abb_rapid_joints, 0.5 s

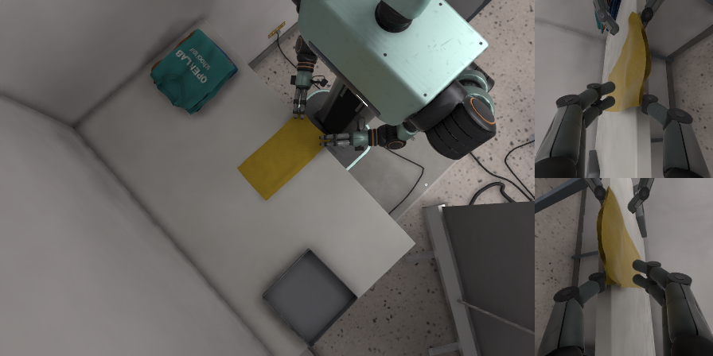R joints -50 -1 78 129 -56 -148, 140 -84 23, 73 64 -24, 31 0 95, 26, tips 0 -23 145, 12 20 147, -12 20 147. L joints -49 -5 76 126 -57 -148, 140 43 22, 73 -64 -24, -31 0 -95, 25, tips 0 22 146, 12 -20 147, -12 -20 147. Torso joints 852. Base. Camera 472 101 1322, -7 -7 -99, -74 68 0
T_ROB_R: MoveAbsJ [-50.0,-1.4,77.6,128.9,-56.3,-147.6], vmax, fine, tool0;
T_ROB_R: g_MoveTo 25.7;
T_ROB_R: Set_thumb [0.0,-22.9,145.4];
T_ROB_R: Set_index [11.5,19.9,146.6];
T_ROB_R: Set_middle [-11.5,19.9,146.7];
T_ROB_L: MoveAbsJ [-49.3,-5.1,76.2,125.7,-56.5,-148.2], vmax, fine, tool0;
T_ROB_L: g_MoveTo 24.8;
T_ROB_L: Set_thumb [0.0,22.1,146.0];
T_ROB_L: Set_index [11.5,-19.8,146.7];
T_ROB_L: Set_middle [-11.5,-19.8,146.8];
Set_torso [852.4];
Set_base [0.0,0.0,0.0];

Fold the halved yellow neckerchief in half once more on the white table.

T_ROB_R: MoveAbsJ [-48.8,-1.4,75.2,129.6,-57.1,-149.0], vmax, fine, tool0;
T_ROB_R: g_MoveTo 9.4;
T_ROB_R: Set_thumb [0.0,-14.3,145.5];
T_ROB_R: Set_index [11.5,10.8,146.6];
T_ROB_R: Set_middle [-11.5,10.8,146.8];
T_ROB_L: MoveAbsJ [-48.1,-5.0,73.8,126.5,-57.3,-149.5], vmax, fine, tool0;
T_ROB_L: g_MoveTo 6.2;
T_ROB_L: Set_thumb [0.0,11.2,145.3];
T_ROB_L: Set_index [11.5,-10.7,146.7];
T_ROB_L: Set_middle [-11.5,-9.7,146.8];
Set_base [0.0,-0.1,0.0];
